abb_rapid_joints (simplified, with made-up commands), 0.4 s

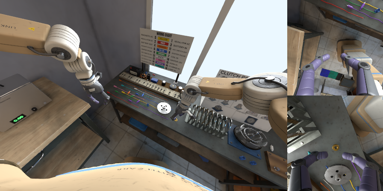R joints 85 9 -121 66 -58 7 24, 440 -176 838, 0 0 -100, -61 80 0, 34, tips 0 -25 130, 0 25 131. L joints 121 36 -126 113 -66 16 -107, 369 282 1024, 0 0 -100, 0 -100 0, 28, tips 0 23 146, 0 -22 147. Torso joints 574. Base. Head 8 49. Camera 95 12 1440, 64 9 -76, 14 -99 0
T_ROB_R: MoveAbsJ [84.9,8.7,-121.1,65.9,-58.2,7.3,23.6], v10, fine, tool0;
T_ROB_R: g_MoveTo 33.8;
T_ROB_R: Set_thumb [0.0,-25.4,130.3];
T_ROB_R: Set_index [0.0,25.0,130.7];
T_ROB_L: MoveAbsJ [121.1,36.0,-125.6,113.1,-65.5,16.0,-107.1], v10, fine, tool0;
T_ROB_L: g_MoveTo 28.3;
T_ROB_L: Set_thumb [0.0,22.8,146.3];
T_ROB_L: Set_index [0.0,-22.1,146.9];
Set_torso [573.7];
Set_base [0.0,0.0,0.0];
Set_head [7.9,49.2];

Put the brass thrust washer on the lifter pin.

T_ROB_R: MoveAbsJ [80.1,6.1,-122.8,59.3,-55.2,7.2,21.2], v100, fine, tool0;
T_ROB_R: g_MoveTo 32.3;
T_ROB_R: Set_thumb [0.0,-23.4,130.3];
T_ROB_R: Set_index [0.0,22.5,130.6];
T_ROB_L: g_MoveTo 28.2;
T_ROB_L: Set_index [0.0,-22.6,146.7];
Set_head [7.8,49.3];
